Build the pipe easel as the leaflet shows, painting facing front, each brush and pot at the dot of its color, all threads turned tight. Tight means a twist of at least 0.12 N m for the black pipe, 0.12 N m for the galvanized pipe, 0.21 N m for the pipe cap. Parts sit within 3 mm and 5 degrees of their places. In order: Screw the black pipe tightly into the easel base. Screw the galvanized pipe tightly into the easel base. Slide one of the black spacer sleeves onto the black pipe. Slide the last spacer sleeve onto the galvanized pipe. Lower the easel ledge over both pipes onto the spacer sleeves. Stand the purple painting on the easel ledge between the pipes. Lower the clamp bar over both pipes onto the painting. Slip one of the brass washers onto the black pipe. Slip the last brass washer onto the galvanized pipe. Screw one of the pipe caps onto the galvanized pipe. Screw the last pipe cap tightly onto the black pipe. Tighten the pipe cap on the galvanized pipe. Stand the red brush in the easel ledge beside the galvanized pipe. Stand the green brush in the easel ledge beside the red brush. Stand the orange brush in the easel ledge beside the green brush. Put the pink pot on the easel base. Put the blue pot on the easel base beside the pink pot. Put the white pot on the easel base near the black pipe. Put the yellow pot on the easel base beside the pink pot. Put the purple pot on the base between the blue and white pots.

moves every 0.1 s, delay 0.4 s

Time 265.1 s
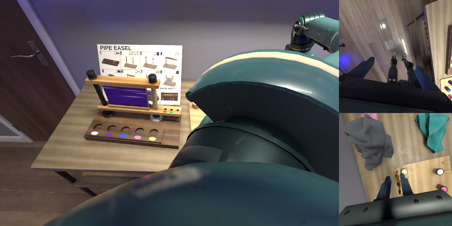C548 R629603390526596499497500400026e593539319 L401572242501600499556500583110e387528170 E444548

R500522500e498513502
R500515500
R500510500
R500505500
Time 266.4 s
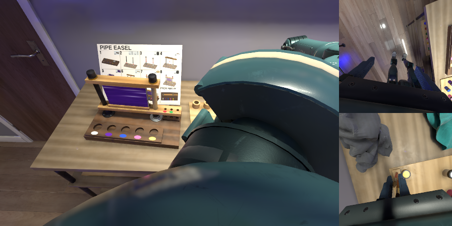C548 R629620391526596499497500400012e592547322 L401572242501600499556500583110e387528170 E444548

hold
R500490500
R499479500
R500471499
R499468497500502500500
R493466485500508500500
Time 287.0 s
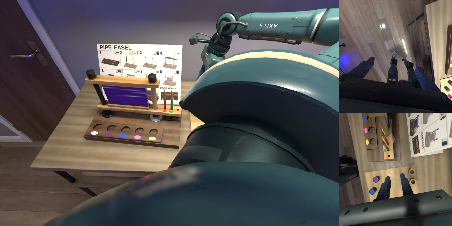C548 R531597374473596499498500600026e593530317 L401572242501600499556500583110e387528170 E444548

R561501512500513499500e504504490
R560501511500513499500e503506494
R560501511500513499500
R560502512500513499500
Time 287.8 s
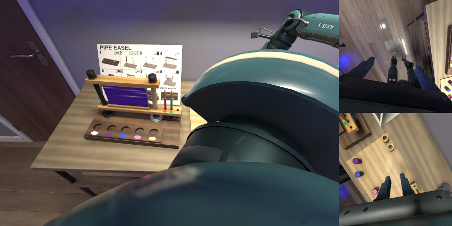C548 R585598384475596509538501592026e599531304 L401572242501600499556500583110e387528170 E444548

R535508508500505499500
R522508505
R511507503500501500500
R505505502
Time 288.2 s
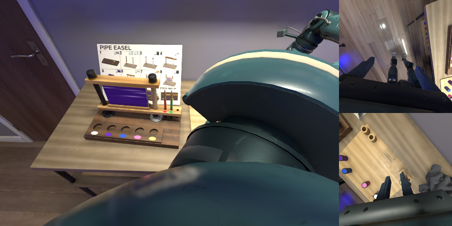C548 R610600388477597513553501585026e597535311 L401572242501600499556500583110e387528170 E444548

hold
R500500500500500499500
hold
R500500500
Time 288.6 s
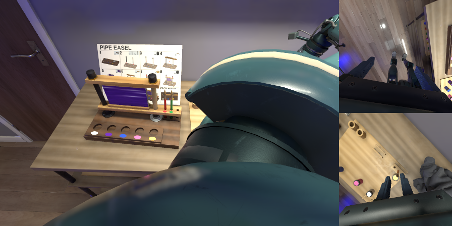C548 R620603390478597514557501582026e594540319 L401572242501600499556500583110e387528169 E444548

hold
hold
hold
hold
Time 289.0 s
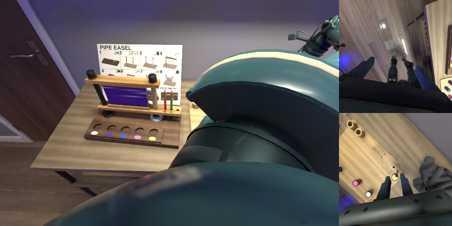C548 R621603391479597514557501582026e593540319 L401572242501600499556500583110e387528170 E444548

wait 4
R500507500
R499516500
R499524501501500500500
R500528501
R500527501
R500521500
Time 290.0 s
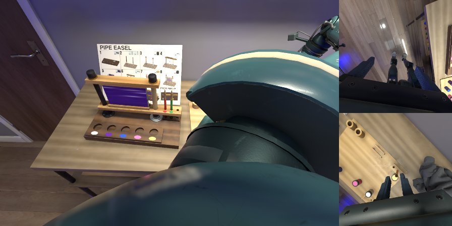C548 R621604391479597514557501582026e593541319 L401572242501600499556500583110e387528170 E444548

R500515500
R501509500
R500505500
hold
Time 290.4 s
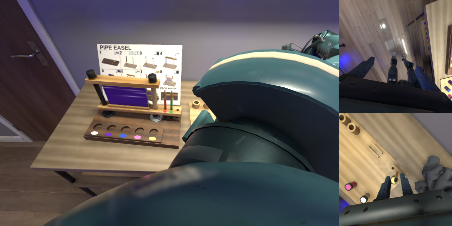C548 R620615391479597515557500582026e592547321 L401572242501600499556500583110e387528170 E444548

hold
hold
R501500500500500500474
hold
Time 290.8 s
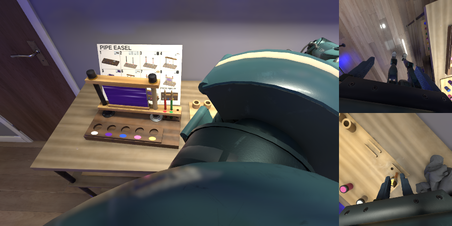C548 R620620391479597515557500582026e591550322 L401572242501600499556500583110e387528170 E444548

hold
hold
hold
hold
hold
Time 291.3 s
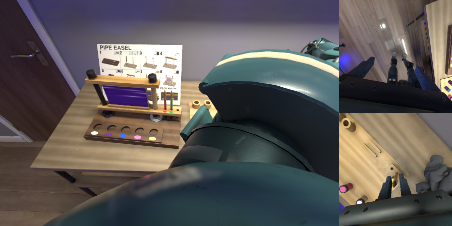C548 R621620391479597515557500582016e591550322 L401572242501600499556500583110e387528170 E444548

hold
R500489500
R500477500e505490492
R500469499e506486492
R497465499
R482469496500497500500
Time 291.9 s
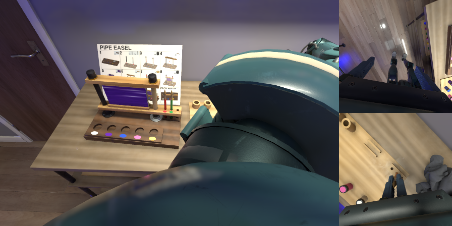C548 R621620391479597515557500582008e591550322 L401572242501600499556500583110e387528170 E444548

R465474493500494501500
R451479490500491501500
R442485488500489501500
R439490487500488501500e506488479
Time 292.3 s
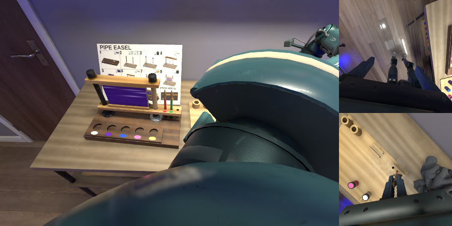C548 R620607391479597515557500582008e594542319 L401572242501600499556500583110e387528170 E444548

R437492486500487501500e504493486
R436493487500486501500
R437494487499486501500
R437495487499485501500
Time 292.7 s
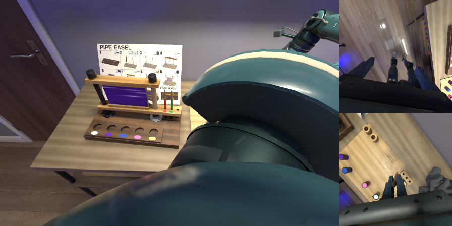C548 R601598387478597512546500589008e598532307 L401572242500600499556500583110e387528170 E444548

R438496487500485501500e497498508
R437495487500485501500e496501512
R437495486500485501500e493502519
R438497486499486501500e491502523
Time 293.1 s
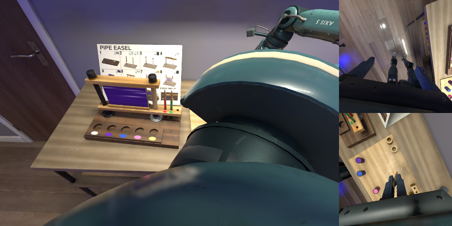C548 R573595381476597507527500596008e599528303 L401572242501600499556500583110e387528170 E444548

R437498487499487501500e488503528
R439499488500488500500e485507532
R443500488500489500500
R452502490500492501500
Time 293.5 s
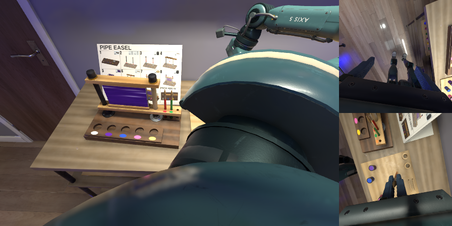C548 R546593375474597502505500600008e597527309 L401572242500600499556500583110e387528170 E444548

R461505492500494501500
R474506494
R486508497500499500500
R494505499
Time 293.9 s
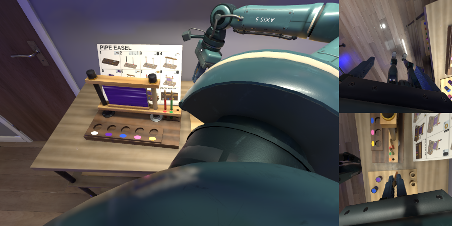C548 R519592370475597496486500599008e590530322 L401572242500600499556500583110e387528170 E444548

hold
R500500500
hold
hold
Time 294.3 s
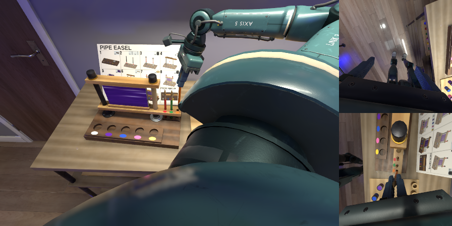C548 R507595367474597495481500598008e585532330 L401572242501600499556500583110e387528170 E444548

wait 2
R500501500
R500503499
R500504499
R500505499
R500505499
R499505500
